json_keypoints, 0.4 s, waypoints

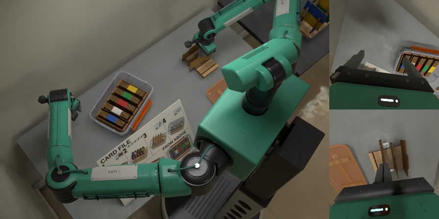R 424 -373 120, 0 1 -100, 96 -28 0, 2. L 647 274 201, 0 0 -100, 14 -99 0, 110. Base. Camera -10 584 1749, 22 -35 -91, -80 -60 3
{"right": {"points": [423.2, -374.1, 239.9, 413.2, -369.6, 120.0, 434.2, -375.8, 120.0]}, "left": {"points": [647.2, 273.6, 321.0, 655.9, 209.4, 201.0, 637.4, 337.7, 201.0]}, "base": [0.0, 0.0, 0.000]}

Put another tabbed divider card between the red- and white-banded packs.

{"right": {"points": [476.3, -229.6, 292.7, 468.4, -222.0, 172.8, 484.0, -234.6, 172.6]}, "left": {"points": [648.2, 274.4, 320.1, 656.9, 210.1, 200.2, 638.4, 338.4, 200.1]}, "base": [0.0, 0.1, 0.000]}
